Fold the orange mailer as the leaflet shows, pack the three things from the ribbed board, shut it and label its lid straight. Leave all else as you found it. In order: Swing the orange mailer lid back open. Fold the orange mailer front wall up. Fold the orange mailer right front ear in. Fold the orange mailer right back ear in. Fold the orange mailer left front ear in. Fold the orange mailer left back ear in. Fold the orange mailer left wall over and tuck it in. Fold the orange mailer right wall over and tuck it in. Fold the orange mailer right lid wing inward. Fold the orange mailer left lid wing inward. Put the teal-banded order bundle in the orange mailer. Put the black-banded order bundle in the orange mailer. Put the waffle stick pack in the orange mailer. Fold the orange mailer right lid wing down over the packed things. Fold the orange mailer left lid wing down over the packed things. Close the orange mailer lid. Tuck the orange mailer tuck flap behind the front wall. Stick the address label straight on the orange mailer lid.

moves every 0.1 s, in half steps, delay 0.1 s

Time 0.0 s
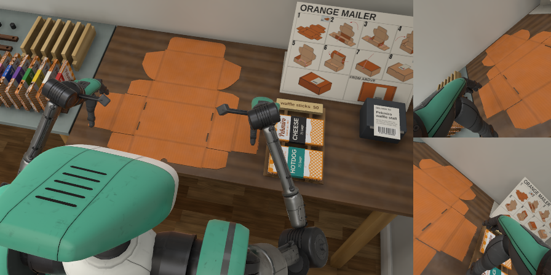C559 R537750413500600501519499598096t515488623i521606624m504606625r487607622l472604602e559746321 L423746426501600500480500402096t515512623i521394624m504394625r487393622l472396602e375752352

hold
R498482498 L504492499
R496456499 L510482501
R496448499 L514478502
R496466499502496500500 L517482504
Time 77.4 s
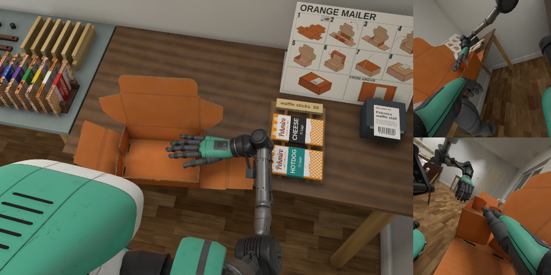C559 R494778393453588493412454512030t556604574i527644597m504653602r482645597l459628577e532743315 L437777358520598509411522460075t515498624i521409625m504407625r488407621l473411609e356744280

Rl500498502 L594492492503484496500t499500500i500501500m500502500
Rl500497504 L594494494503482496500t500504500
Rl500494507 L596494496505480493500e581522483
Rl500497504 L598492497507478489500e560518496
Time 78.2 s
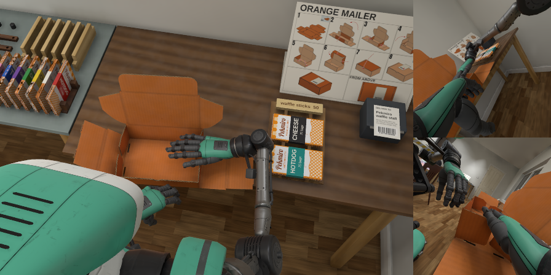C559 R494778393452588493412454512029t555604574i527644597m504653602r482645597l459625581e532743315 L477773356526594522429534438073t515497624i521409625m504409625r488408621l473411609e385754278

Rl500498503 L540494527504486497500e528514533
R499520492496500501500 L524492531e518514542
R500514486488500502500l500499502 L512492527498496500500l500498499e505512540
R500508482482500502500l500499502 L503494520e498510534
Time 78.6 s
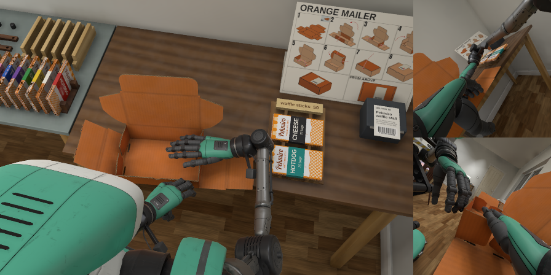C559 R494778393452587490413454514029t555604574i527644597m504653602r482645597l460623584e532743316 L485771361526593527435537434073t515497624i521409625m504409625r488409622l474413610e389756285

R500502484480500501500l500500501 L500496514498500502500l499496499e494508531
R501500494t501500500l500498502 L499498508l498495498e493504523
R500508502500502500500t497502499l500498503 Ll498494498
R501514506512502500500t496503498 Ll498493498
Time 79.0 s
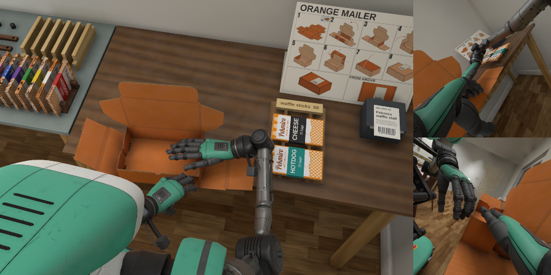C559 R494778390452586482413455517032t560601576i527644597m504653602r482645597l460623585e532743315 L485771363525593526435536433073t515497624i521409625m504409625r488409621l474412609e388757289

R501516506516500498500t496502499
R501516506512500498500 L497502494498504500500l497491497e487500510
L490504485496510503500e465502527
L479508477495516505500l498493497e446500535
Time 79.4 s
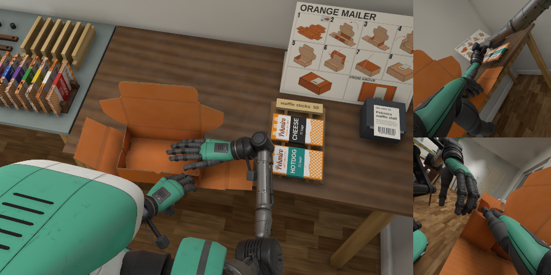C559 R494779392452588493412453512029t555604574i527644597m504653602r482645597l460623586e532744314 L484771362525594525434535434073t515497624i521409625m504409625r488409621l472406607e385757292

L470512472495520505500l500499500e437494528
L460512475497522504500l501503501
Rl500499500 L448512485498518502500
L432512493500516500500l501503501
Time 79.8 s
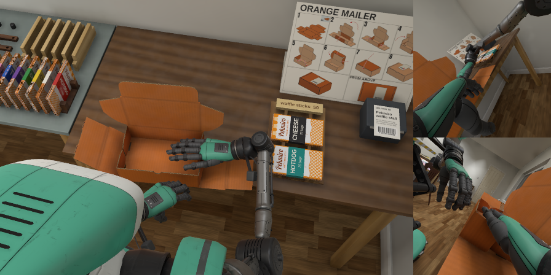C559 R494779392452588493412453512030t555604574i527644597m504653602r482645597l460623586e532744314 L477773357525595519424531443073t515497624i521409625m504409625r488408621l472405607e371755297

Rt499500500l499501498 L417514499500514498500
Rl500500499 L407512502501512496500
Rt499500501l500499501 L402508503501512496500
Rt501499501l500499500 L402506503503512496500t500495500i500505500m500506500r500505500l500509502
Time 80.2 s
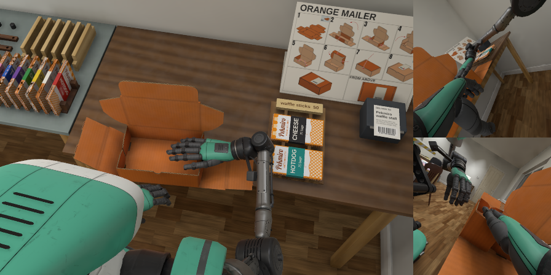C559 R494779392452588492412453513029t554604574i527644597m504653602r482645597l460622585e532744314 L460776357529594518420534450073t515497624i521409625m504409625r488408621l473407608e347743300

Rl500500499 L402504507505512491500t500490500m500510500
Rt499500501l500501499 L400502507506510487500t500495500i500505500m500505500r500505500l500507501
Rt501499501l500502498 L396502509508510483500t500496500i500505500m500505500r500505500
Rl500502498 L420500506508508485500t500501500i500501500m499500500r500505500
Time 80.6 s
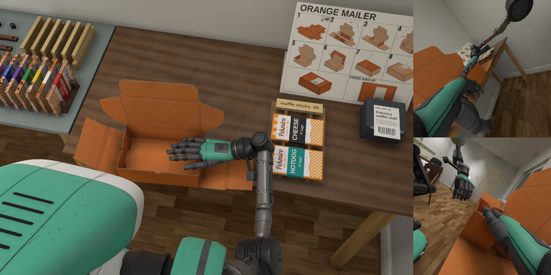C559 R494779392452587492412453513029t555604574i527644597m504653602r482645597l460623584e532743314 L439776358537591519419542458060t515490625i521415625m504417625r488414621l473416610e326715305

Rt499500502l500501500 L460500503t500491500i500504500m500503500
Rl500501500 Lt500499500i500502500m500501500
Rl500499502 Lt500495500i500504500m500502500
R500510500t499500501l501496504 L500502502t500501500i500501500m500501500
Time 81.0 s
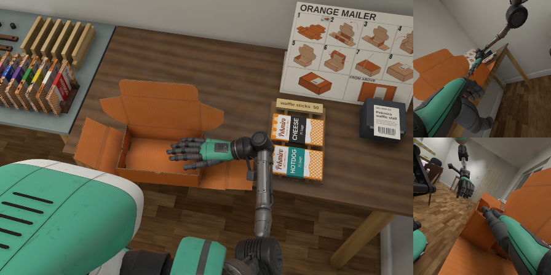C559 R494779392452587492412453513030t556604574i527644597m504653602r482645597l460625582e532744314 L432775359542588521421547461052t515486625i521419625m504419625r488418621l473417609e324709307

Rl501496505 Lm499500500
Lm500499500
Rt500499501
hold
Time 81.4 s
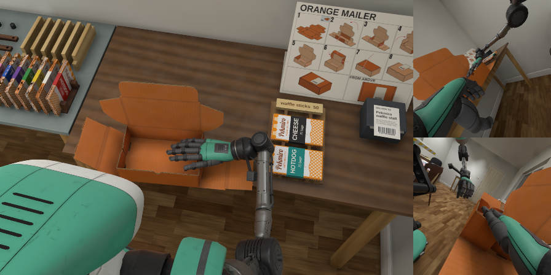C559 R494779392452587492412453513030t556604574i527644597m504653602r482645597l461622587e532744314 L431776359542588521421547461052t515486625i521420625m504419625r488418621l473417609e324709307

Rt499500501 L500500502e501504494
Le503508490
Rt499500501l499500500 Le502508488
Le504510485
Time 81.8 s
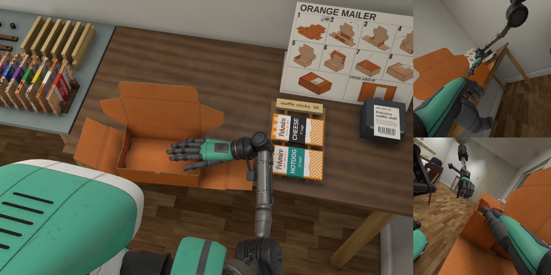C559 R494779392452588492412453512030t557604574i527644597m504653602r482645597l461621587e532744314 L431776359542588521421547461052t515487625i521419625m504419625r488418621l473417609e324710305

Rt499499501l499500500 L500500502e506512481
L498502502e507516475
Rt499500501l500500499 Le510522466
Le516532454
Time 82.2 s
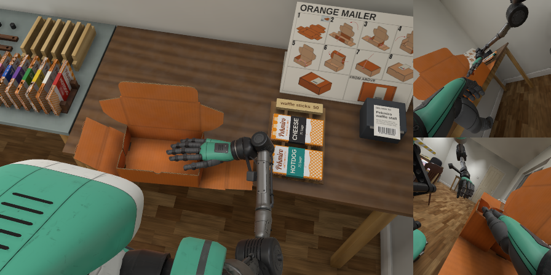C559 R494779392452588492412453513030t555604574i527644597m504653602r482645597l460622586e532743314 L431776359542588520421547461052t515487625i521419625m504419625r488418621l473417609e325713300

Le528544438
Rl500499501 Le541552426
Rt499499501 L498502502e556558416
L498502502500498502500e569560414
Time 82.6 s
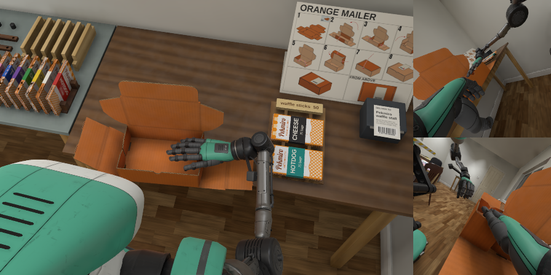C559 R494779392452588492412453513030t556604574i527644597m504653602r482645597l460622586e532744314 L432775359543588520421547462052t515487625i521419625m504419625r488418621l473417609e333723285

Rt499500502 Le582560419
L500502500e575546438
L500500500498500500500e542524468
Le513508492
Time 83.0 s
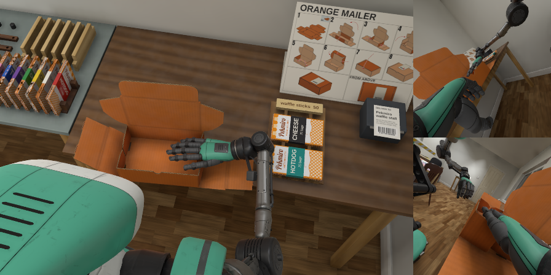C559 R494779392452587492412453513030t556604575i527644597m504653602r482645597l460621586e532743314 L432776359542588521421547461052t515487625i521419625m504419625r488418621l473417609e346733272

hold
Rl501500500
hold
Rt499500501 L498500500
Rl500501500 L471500506503500494500e491484493
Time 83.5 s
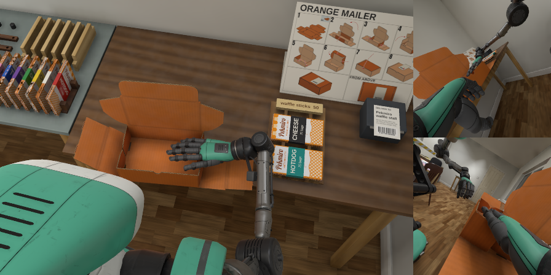C559 R494779392452587492412453513030t556604575i527644597m504653602r482645597l461621586e532744314 L431776359542588520421547461052t515487625i521419625m504419625r488418621l473417609e347733272

R498510500 L433500511506502487500e493476479
Rt500499501l499501500 L414500519508502483500
R498512500l499501499 L417498525508500485500
Rt498500501l499500500 L425496530506500487500
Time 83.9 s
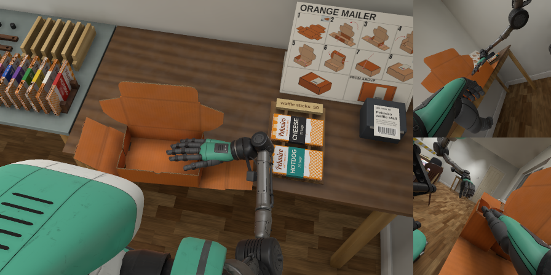C559 R494779392452588492412453513030t556604574i527644597m504653602r482645597l460624585e532743314 L418775362551583524425556464052t515487625i521419625m504419625r488418621l473417609e347730268

Rl500498502 L436496535505502489500
Rt498500501 L444496538503504494500
Rt499500501l500499501 L453494540501504496500
R500512500l500501499 L460494550500506498500
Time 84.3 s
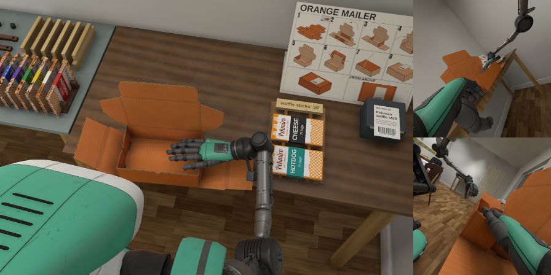C559 R494779392452588492412453513029t554604574i527644597m504653602r482645597l460622586e532743314 L406774369557578526429562468052t515487625i521419625m504419625r488418621l473417609e347733273

L467494559498508502500
Rt500499501l500501499 L477492570499512504500e464506583
L486492578499516506500
Rt501499501l499499501 L503490588497518506500
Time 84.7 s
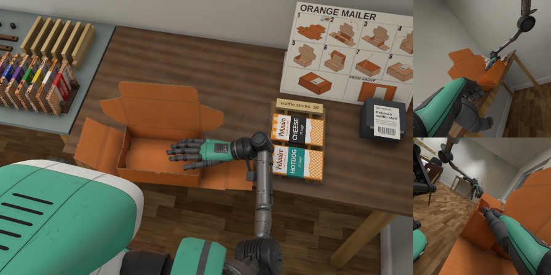C559 R494779392452588492412453512029t555604574i527644597m504653602r482645597l460624584e532743314 L400772380558579522427562472052t515487625i521419625m504419625r488418621l473417609e343735284

Rt500500501 L524486594497518506500
L548476572497518508500
Rt500499501 L564462544499518510500
Rt501499501 L556456525502518514500
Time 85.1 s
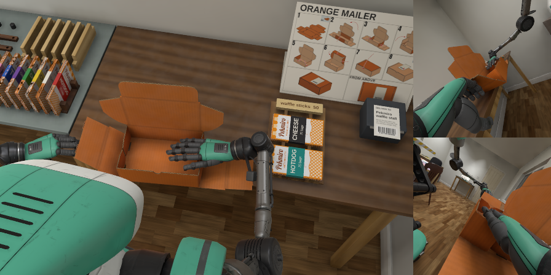C559 R494779392452588492412453512029t556604574i527644597m504653602r482645597l460624584e532744314 L406768397555582512419557482052t515487625i521419625m504419625r488418621l473417609e340736312

R500512500t500499501 L537454519504518516500
Rl500499500 L522456517506518517500
L518456518508518517500m500501500
Rt500499502 L525460519511518519500
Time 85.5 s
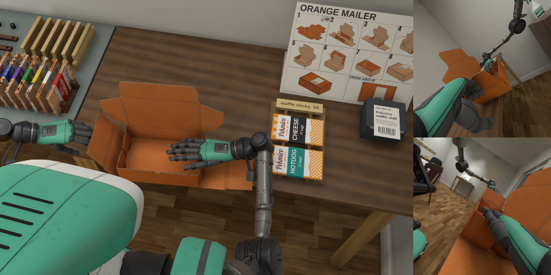C559 R494779392452588492412453513029t555604574i527644597m504653602r482645597l460623584e532744314 L413759401546588508412547495052t515487625i521419625m504419625r488418621l473417609e339731323

Rt499500502l501499501 L535462520511518523500
Rl501498502 L545464522513516524500
Rt499499501 L553466523516514526500
Rt501499501l500500501 L541478517513510519500m500499500
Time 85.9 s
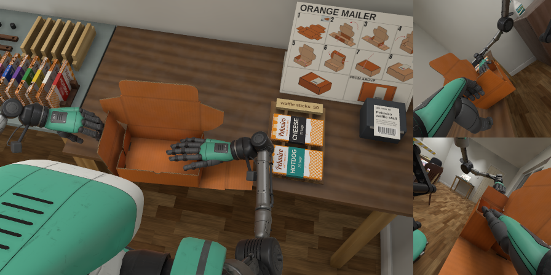C559 R494779392452588492412453513029t556604574i527644597m504653602r482645597l460622585e532744314 L420752405532594511406531510052t515487625i521419625m504420625r488418621l473417609e343728335

Rt500499502 L517490510
Rl500500501
Rl499500500 L500500500
Rt500499501
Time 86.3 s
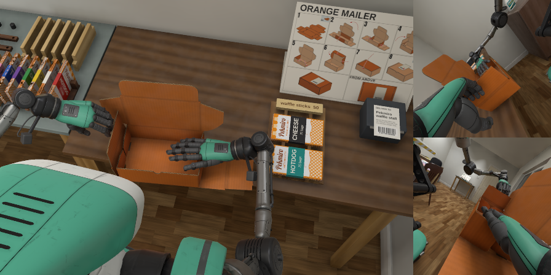C559 R494779392452588492412453513030t557603575i527644597m504653602r482645597l460623585e532744314 L423750406527595514404525514052t515487625i521419625m504419625r488418621l473417609e344728338

hold
Rt499500501 L517496504502500500500
Rl501500501 L537490505504500499500
L553488505506502499500
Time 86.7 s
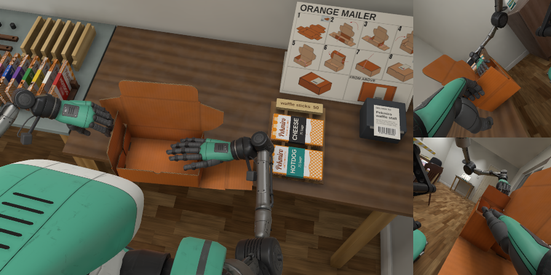C559 R494779392452588492412453513030t556604574i527644597m504653602r482645597l460623585e532744314 L425749407527595515404525515052t515487625i521419625m504420625r488418621l473417609e346729339

Rt499499501 L559494504508500499500
Rl500499501 L565514502510500499500
Rt499500501 L568536499510500499500m500497500
L558552498510500503500e522520501
